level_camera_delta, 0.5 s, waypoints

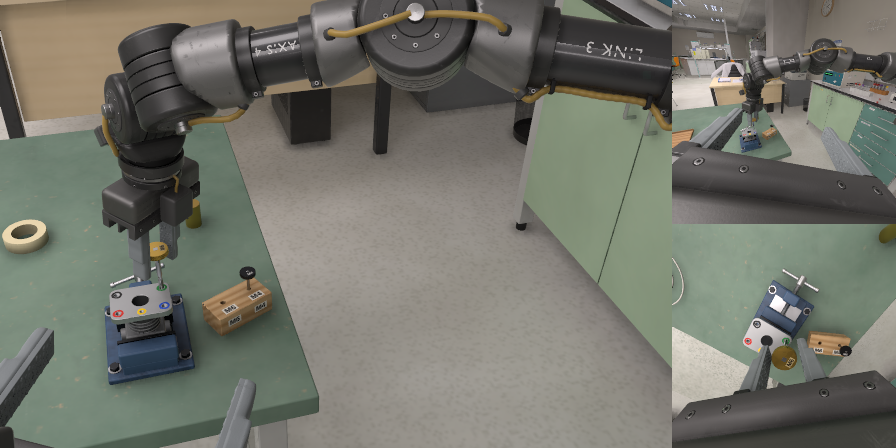R -206 553 684, -10 99 2, 50 3 87, 37. L -107 321 286, 14 7 99, 97 18 -15, 110. Camera 686, 1 59 81, 100 -2 0

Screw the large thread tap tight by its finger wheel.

R500500500513368497500 L500500500
